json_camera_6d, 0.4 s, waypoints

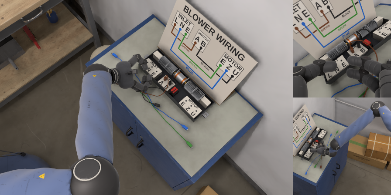R 4 -110 1190, 70 -14 70, 14 99 6, 21, tips 0 -23 159, 15 21 160, -15 21 160. Base. Camera 1184, 0 -36 -93
{"arm": {"position": [0.004, -0.110, 1.190], "rotation": [0.699, -0.061, -0.713, 0.143, 0.988, 0.056], "gripper": 0.021, "thumb": [0.000, -0.023, 0.159], "index": [0.015, 0.021, 0.160], "middle": [-0.015, 0.021, 0.160]}, "base": [0.000, 0.000, 0.000]}

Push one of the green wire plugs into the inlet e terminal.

{"arm": {"position": [-0.036, -0.123, 1.193], "rotation": [0.913, 0.196, -0.359, -0.162, 0.979, 0.123], "gripper": 0.021, "thumb": [0.000, -0.022, 0.159], "index": [0.015, 0.021, 0.160], "middle": [-0.015, 0.021, 0.160]}, "base": [0.000, 0.000, 0.000]}
